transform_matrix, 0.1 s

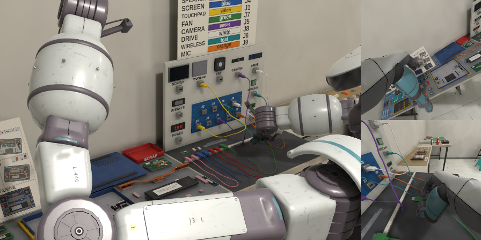R 857 -469 40, 57 -5 -82, -8 -100 1, 3, tips 24 41 132, 28 72 135, 9 55 79. L 608 460 483, 0 0 -100, -100 0 0, 119, tips 21 14 152, 30 -130 154, 6 -130 154. Base. Camera -397 959 887, 72 -58 -38, -63 -78 1
right matrix: 0.816 -0.078 0.573 0.857 -0.059 -0.997 -0.053 -0.469 0.576 0.010 -0.818 0.040; gripper: 0.003; thumb: 0.024 0.041 0.132; index: 0.028 0.072 0.135; middle: 0.009 0.055 0.079
left matrix: 0.000 -1.000 0.001 0.608 -1.000 0.000 -0.001 0.460 0.001 -0.001 -1.000 0.483; gripper: 0.119; thumb: 0.021 0.014 0.152; index: 0.030 -0.130 0.154; middle: 0.006 -0.130 0.154
base: 0.000 0.000 0.000

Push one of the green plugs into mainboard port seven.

right matrix: 0.815 -0.087 0.573 0.885 -0.066 -0.996 -0.058 -0.486 0.576 0.010 -0.818 0.060; gripper: 0.000; thumb: 0.025 0.052 0.127; index: 0.030 0.060 0.129
left matrix: 0.000 -1.000 0.000 0.609 -1.000 0.000 0.000 0.461 0.000 0.000 -1.000 0.482
